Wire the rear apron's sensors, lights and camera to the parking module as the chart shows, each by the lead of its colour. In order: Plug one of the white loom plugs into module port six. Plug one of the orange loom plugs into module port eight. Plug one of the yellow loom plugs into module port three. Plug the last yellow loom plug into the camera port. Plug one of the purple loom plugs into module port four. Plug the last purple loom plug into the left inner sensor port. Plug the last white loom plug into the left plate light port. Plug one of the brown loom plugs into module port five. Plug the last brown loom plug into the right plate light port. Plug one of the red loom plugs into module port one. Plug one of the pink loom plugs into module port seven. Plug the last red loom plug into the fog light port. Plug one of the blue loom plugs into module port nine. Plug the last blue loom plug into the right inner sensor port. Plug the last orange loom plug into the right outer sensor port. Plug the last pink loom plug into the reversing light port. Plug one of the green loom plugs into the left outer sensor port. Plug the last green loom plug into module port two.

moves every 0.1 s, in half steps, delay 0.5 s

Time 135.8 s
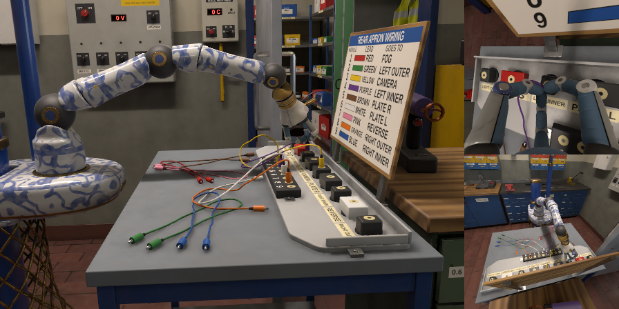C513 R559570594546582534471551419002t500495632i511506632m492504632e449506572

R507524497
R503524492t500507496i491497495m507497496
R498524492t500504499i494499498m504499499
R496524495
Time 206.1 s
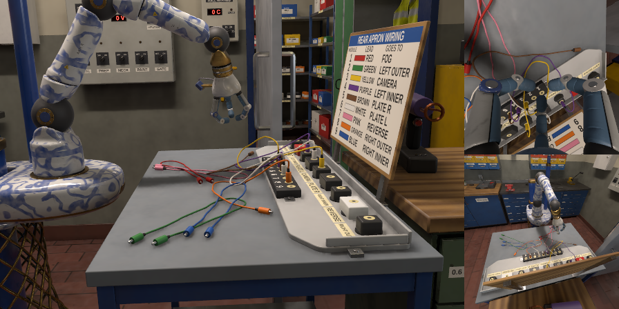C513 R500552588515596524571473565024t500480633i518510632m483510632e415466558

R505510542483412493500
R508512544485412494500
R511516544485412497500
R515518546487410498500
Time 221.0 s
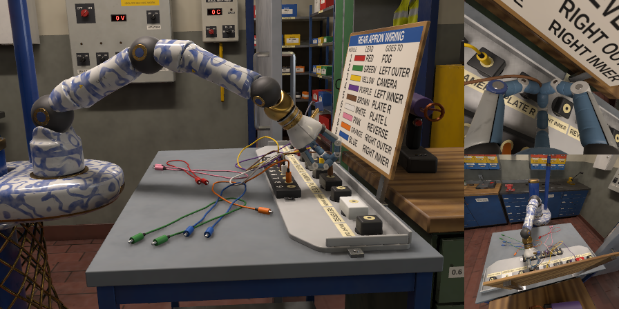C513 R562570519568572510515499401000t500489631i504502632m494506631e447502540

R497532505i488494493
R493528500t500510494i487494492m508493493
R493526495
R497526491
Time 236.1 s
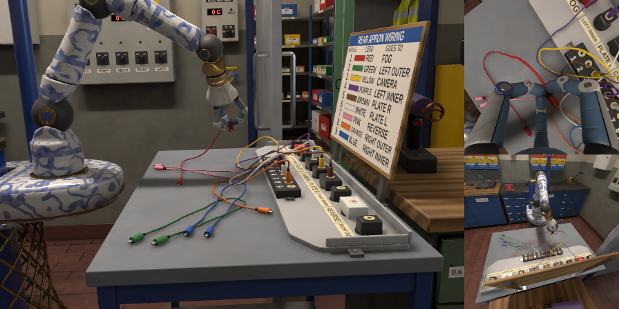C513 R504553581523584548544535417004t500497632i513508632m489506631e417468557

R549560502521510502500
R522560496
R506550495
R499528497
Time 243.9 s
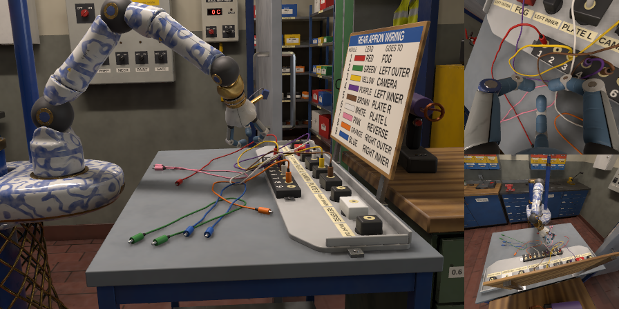C513 R512563563526582551506551414024t500480632i517510633m483510633e427475553

R543502544446440497500
R538508543457448500500
R530516537470464501500
R523522530482478502500
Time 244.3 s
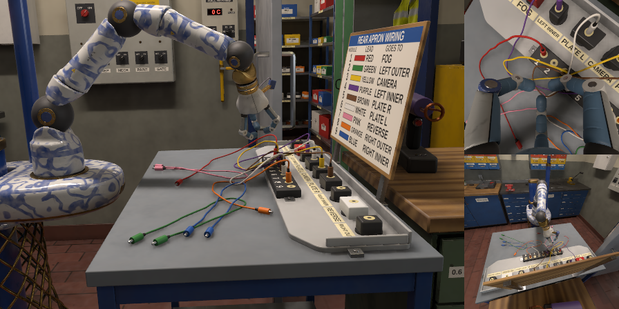C513 R522558568522592533536524410024t500480632i517510633m483510633e432480562

R514514519492488502500
hold
hold
hold
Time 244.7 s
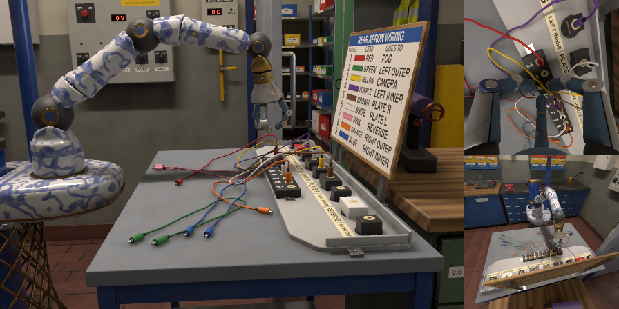C513 R530559577515599505571493430024t500480632i517510633m483510633e441492573

R502516504
R503532507
R502540508
R500538507
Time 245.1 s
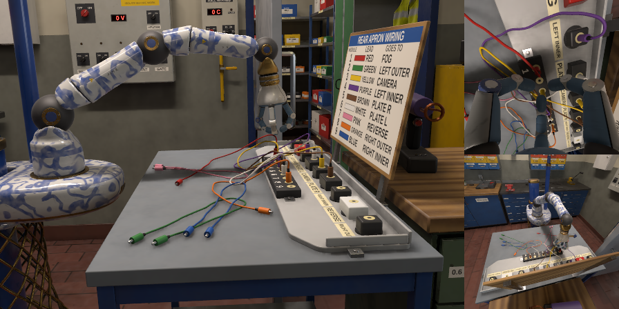C513 R533562580513599500576490436024t500480632i517510633m483510633e443496574

R499532504
R501526503t500502500i497499500m502499500
R500514500t500505500i495497500m504498500
R500504500m504498500
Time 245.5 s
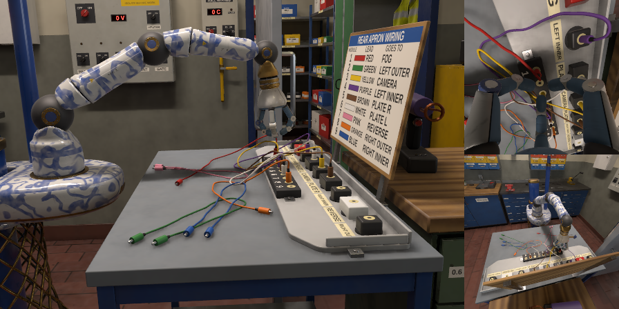C513 R533566581513599500576490436024t500480632i517510633m483510633e444498575

Rt500504500i495497500m504498500
Rt500504500i495497500m504498500
Rt500504500i495497500m504498500
Rt500504500i495497500m504497500
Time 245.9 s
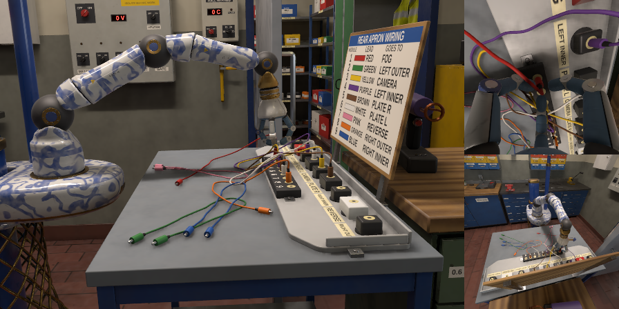C513 R533573582513599500576490436021t500481632i516509633m484509633e445499576

Rt500504500i495497499m504497500
Rt500504500i495497499m504497500
Rt500501500i498499499m502499499
Rt500503498i495497496m505497496
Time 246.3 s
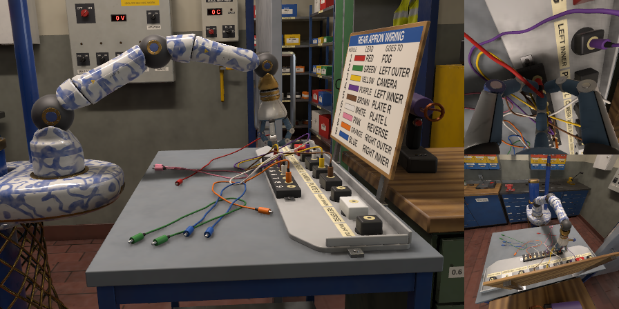C513 R533573582513599500576490436009t500487632i510506633m489507633e445499576

Ri495497496m505497496
hold
hold
R498502496t500505497i493496495m507496495
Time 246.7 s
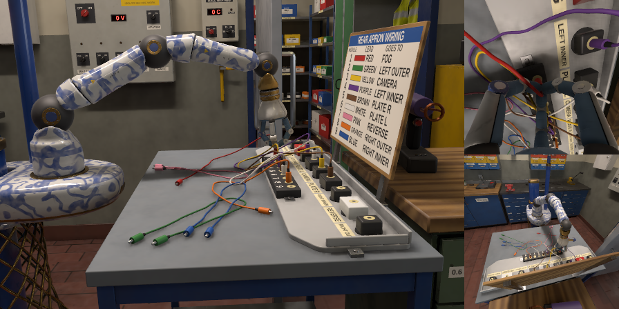C513 R533573582514599501576490436002t500490633i507504634m491505634e444499576

R496506495t500507495i490494492m510494492e495496507
R495510497t500509494i488493490m512493490
R497516498t500510493i487492489m514492489
R499522494t500511493i486492488m515491488
R502524494
R505526496
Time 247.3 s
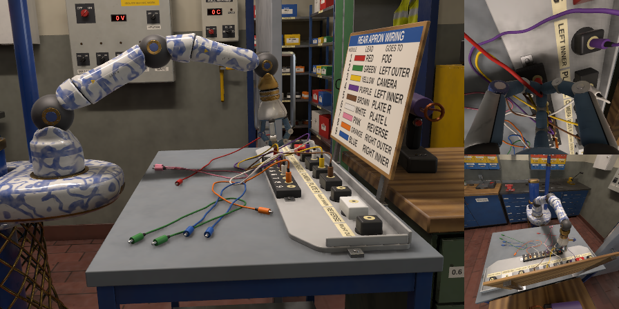C513 R533573581513599501576490436002t500490633i506504633m491505633e444498576

R510524500
R508524503
R505526506
R501524503
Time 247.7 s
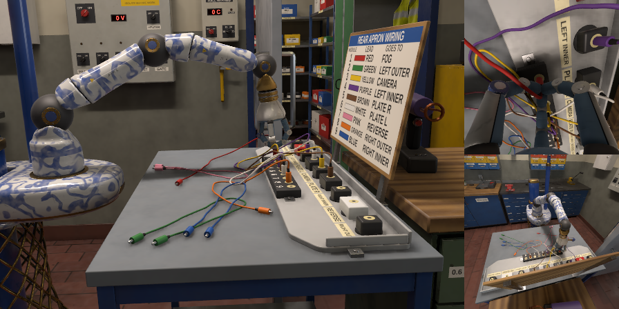C513 R532574581514599501576490436002t500491632i506504633m491505633e444498577

R497522501
R497522498
R499522494
R502522494
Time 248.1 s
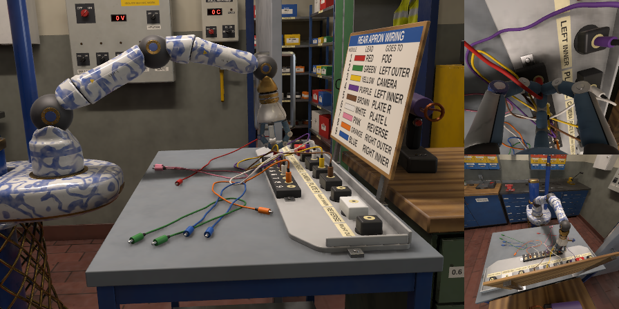C513 R533575581514599500576490436002t500490632i506504632m491505633e445500577

R505522496
R504522498
R503522499
hold
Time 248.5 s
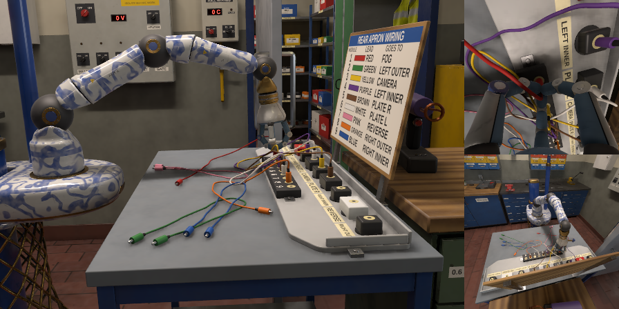C513 R533575581514599501576490436002t500491632i506504632m491506633e444499577

hold
hold
hold
hold
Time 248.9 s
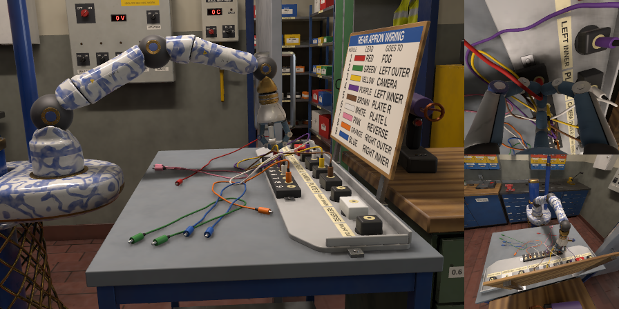C513 R533575581514599501576490436002t500490632i506504632m491506633e444499577

R501510498
R501500498t500509494i489493492m513492491
R501496498t500508496i490494494m511493493
R501494498t500507495i491495494m510494493
Rt500503496i496498496m506497495
R501498498t500496499i505503499m498502498
Rt500491500i511506500m492505499
Rt500490501i512507501m491506500
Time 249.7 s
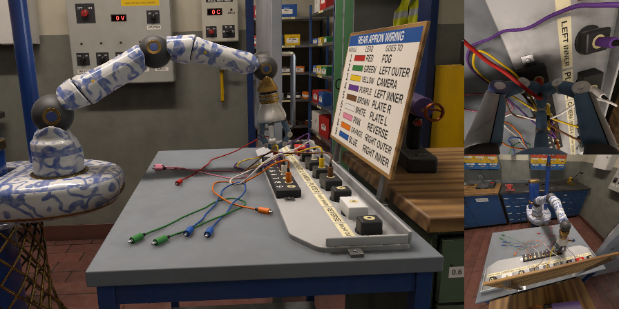C513 R533575581513599500576490436002t500490633i506503632m491505633e444499577

R500500500t500494500i508505501m491505500
Rm494504500
Ri501500500
hold
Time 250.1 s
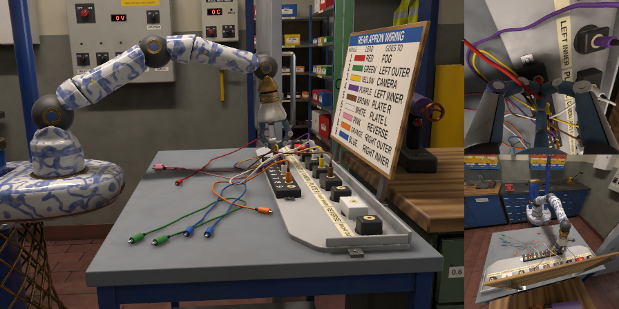C513 R533574581513599500576490436009t500486633i510506631m489506632e444499576

Rm499501501
R500496500
R500474500m501500501
R495452504
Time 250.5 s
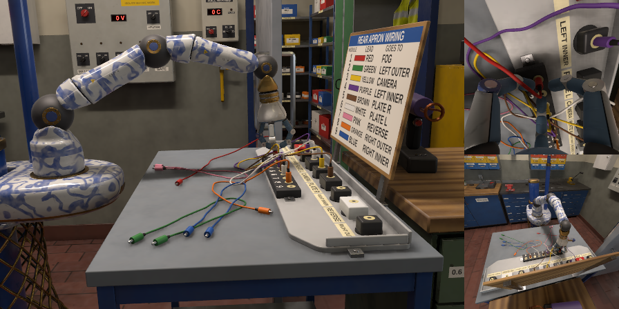C513 R533574581513599500576490436026t500480633i518510632m480511632e444499577

R477442516m502499500
R460444531
R442460543
R435482550m501499500
R438496548
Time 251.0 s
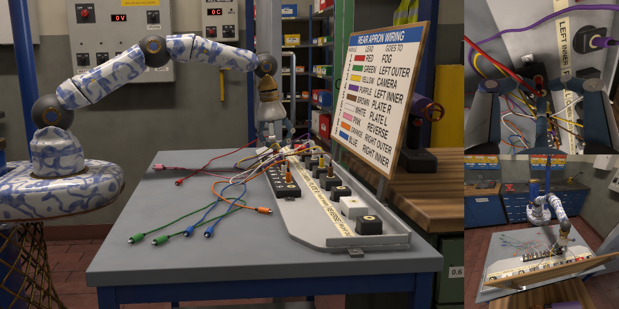C513 R533571581514599500576490436026t500480633i518510632m480512633e443497576

R450500538
R471500521
R491500506
hold
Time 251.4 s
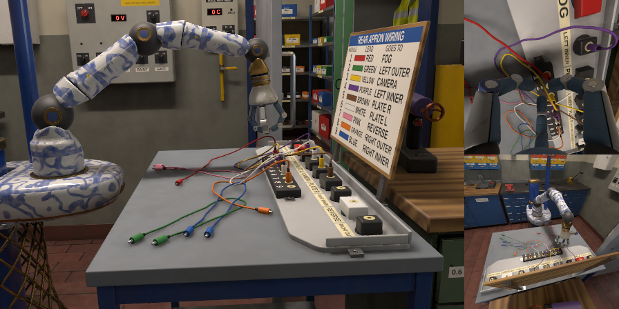C513 R523561589514599501576490436025t500480633i518510632m482511633e433485581

hold
R468496497t500497500i502502500m497502500
R434492494500504500500t500492500i507505500m493504500
R404492488502516501500t500487502i512507503m488507503
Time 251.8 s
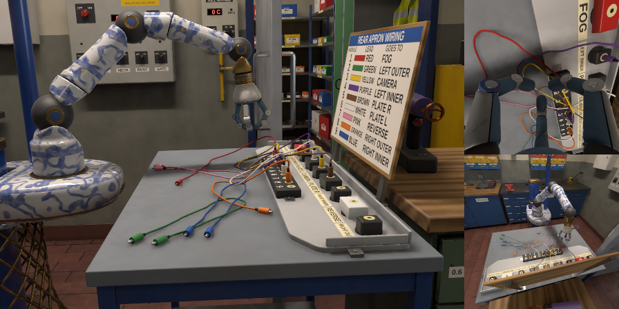C513 R514561595514599501576490436024t500480633i518510632m483510633e427481583

R390496483504530505500t500487506i513507507m487507507
R385502480504544508500t500490506
R381506479504558508500
R379510478505570511500
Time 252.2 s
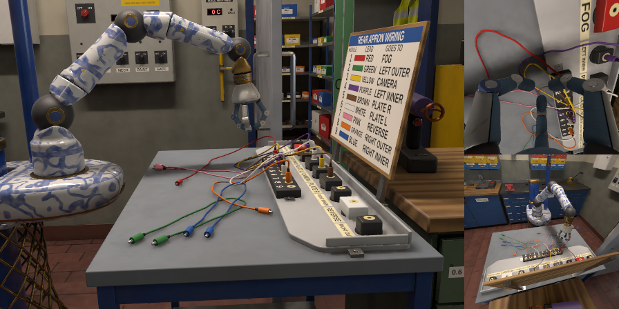C513 R510561595514599501576490435027t500478633i519511632m481511633e422476582

R380514477504576512500t500499501
R384518474504576512500
R385524473502574511500
R389534471500564510500
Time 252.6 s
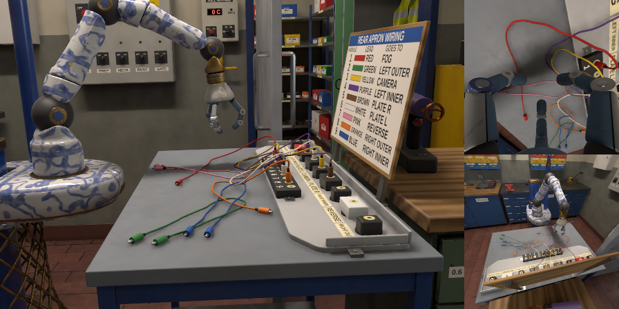C513 R487560591511599501556494418058t500463639i532518639m468518639e404464577

R398540472499552509500
R418546475498534506500
R439548480499520504500
R462544489
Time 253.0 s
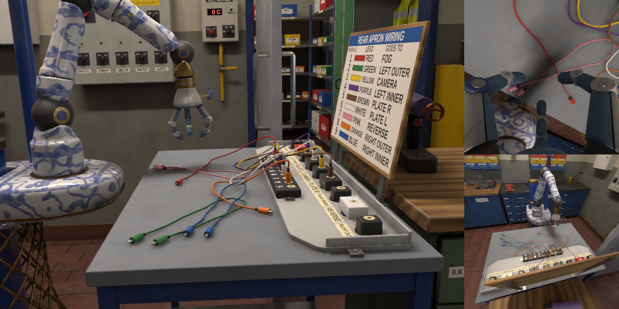C513 R461564586505600501505501400060t500462640i533519639m467519640e389458568

R480538494
R492522497
hold
hold
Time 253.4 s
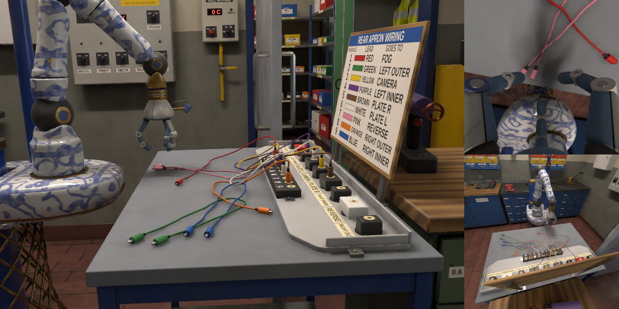C513 R441573580501600500472500404060t500462640i533519639m467519640e383456561

R502512501
R502524504
R502528504
R502526501
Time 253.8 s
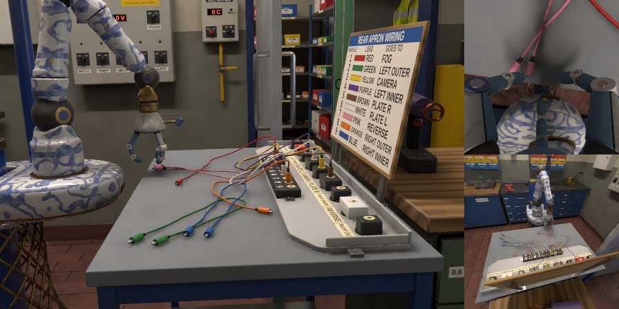C513 R437580579500600500470500405060t500462640i533519639m467519640e385456564

R501520498
R501512498
R502510497
R503510492t500501499
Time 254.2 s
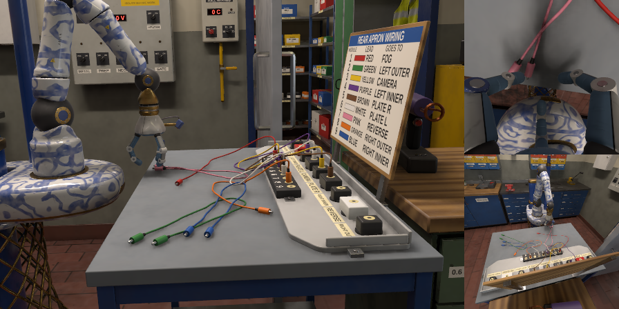C513 R437583580500600500470500405060t500462640i533519639m467519640e388457568

R506506485
R509500477
R511500473
R512500472
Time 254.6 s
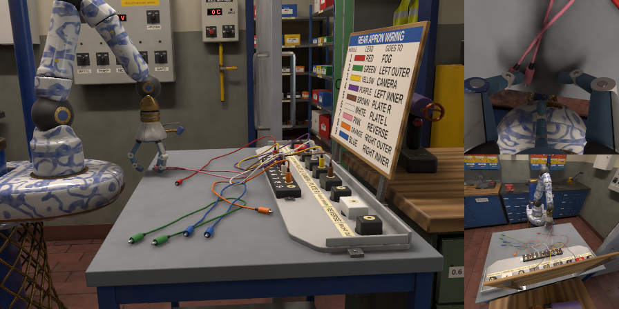C513 R437587580500600500470500405060t500461640i533519639m467519640e391459571

R512500472
R510498475
R505490489
R501480503t500501499i498499497m502499497
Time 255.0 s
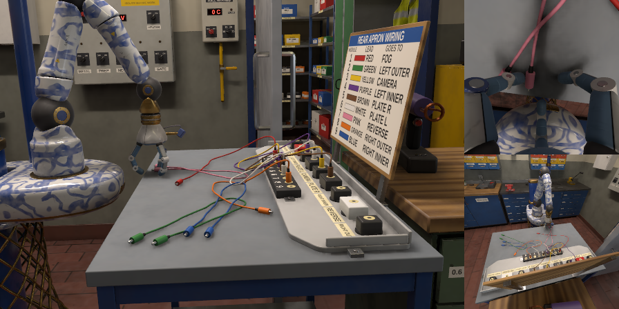C513 R439588576500600500470500405059t500463639i533519639m467519640e393459570

R498472513t500507494i493496493m507496493
R497468522500502500500t500511494i490494494m510495494
R499470530500504500500i490495496m509495496
R499476538t500505499i494497499m508496499
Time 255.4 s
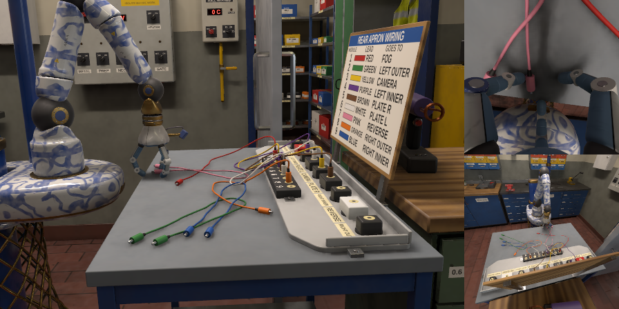C513 R441588570500600500470500405059t500463639i533519639m467519640e394459569

R498484542500504500500t500503499i495497499m505497499
R498488545500504500500t500503500i496498500m504498500
R500492546500504500500t500503500i497498500
R498494545i501500500m501500500
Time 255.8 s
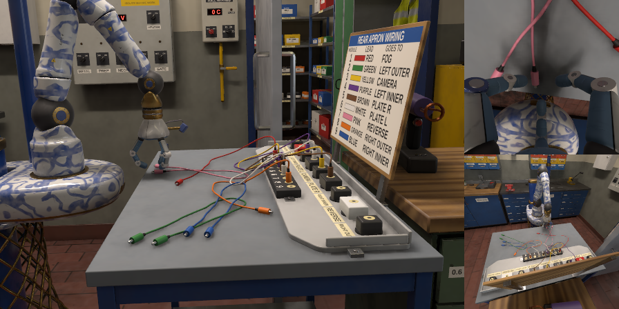C513 R441582574500600500469500405041t500471634i525514633m475514634e388457566

R499496540500502500500t500504498i498499498m503498498
R500498532t500502500i499500500m501499500
R501500520t500501499i497499499m503498498
Rt500504498i494496497m506496497
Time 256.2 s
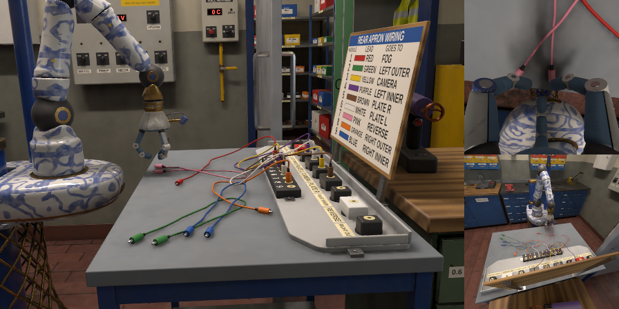C513 R440579583500600500467500406029t500476633i519511633m481511633e387457567

Rt500501501i500500501m499501501
Rt500500501
R502502497i503502502m496502502
R513520492
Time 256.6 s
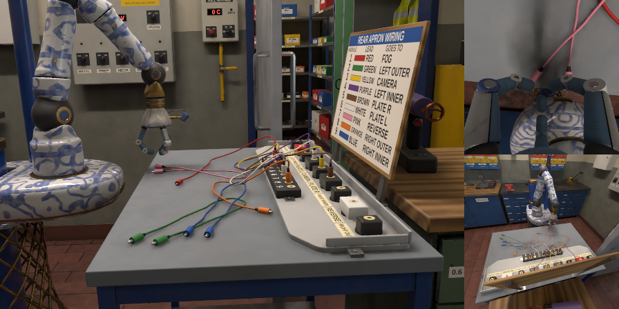C513 R440578591500600499465500406024t500479632i517510632m483510632e387458570

R522538486500502500500e531514540
R523548487
R517548490501502498500
R510540492
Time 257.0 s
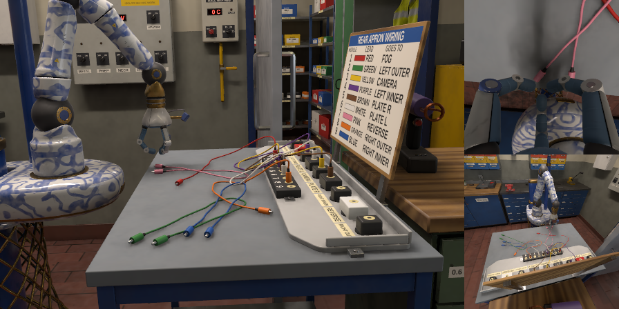C513 R440578592500600500465500406022t500480632i516509632m484510632e387458570

R505528496
R501516498
hold
hold
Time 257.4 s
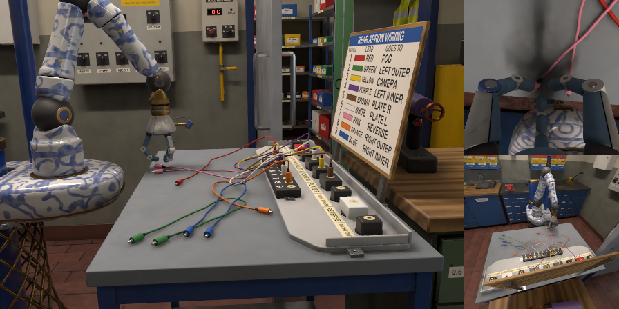C513 R445586589500600500464500407024t500480632i517510633m483510633e395461578

R500504500t500500501m500501501
Rt500502501i499499501m502500501
R499502502t500505501i497498501m503499501
Rm503498501
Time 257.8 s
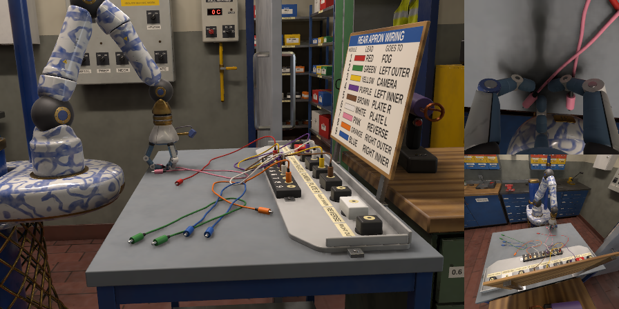C513 R446591589501600500464500407023t500480632i517510632m483509632e398462580

R500504500t500504501i497498501m503498501
Rt500503501i496498501m504498501
Rt500503501m504498501
Rt500504501i496498501m504498501
Rt500499500i496498500m504498500
Ri496497500m500499500
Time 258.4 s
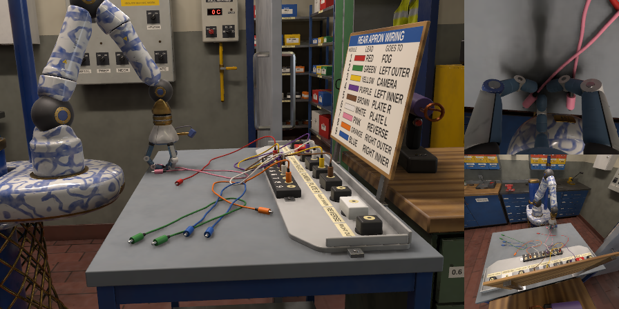C513 R445591589501600500464501407016t500485632i514508632m486508632e398462580

Ri496497500m499500500
Ri496498501
Ri496498501
Ri496498501
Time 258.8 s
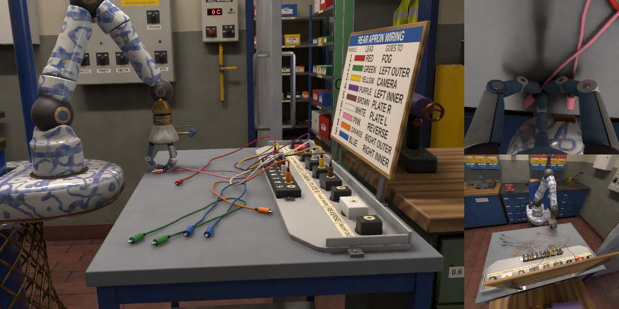C513 R446591589501600500464501407008t500489633i511507633m490506633e398462580

Ri496498501
Ri496497501
hold
Ri500499500
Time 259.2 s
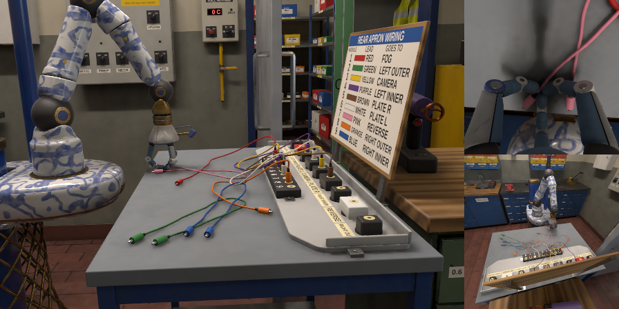C513 R446591589501600500464501407006t500487632i507504632m491506632e398462580

Rt500503499i498498498m503498498
Ri497498498
R499498502i497498498
R497490501
